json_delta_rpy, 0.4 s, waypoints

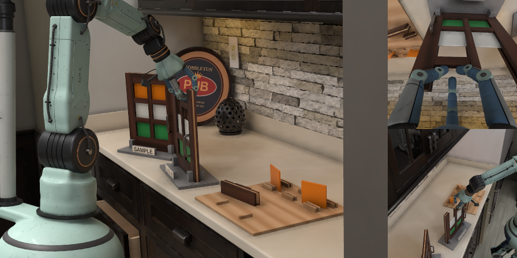R 464 4 272, 42 -27 -87, 83 50 24, 18, tips 0 -17 147, 14 9 146, -15 9 146. Base. Camera -1045 -1320 615, 74 64 -22, 65 -76 -5

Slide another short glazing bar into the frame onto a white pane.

{"arm": {"position": {"x": 0.6, "y": -0.9, "z": -40.6}, "rotation": {"roll": 0.0, "pitch": 0.0, "yaw": -1.7}, "grip": 0.16, "thumb": {"thumb_x": 0.0, "thumb_y": -2.7, "thumb_z": 0.1}, "index": {"index_x": 4.0, "index_y": 1.0, "index_z": 1.0}, "middle": {"middle_x": -0.3, "middle_y": 0.2, "middle_z": 0.1}}, "base": {"forward": 0.1, "left": -0.2, "turn_left": 0.0}}
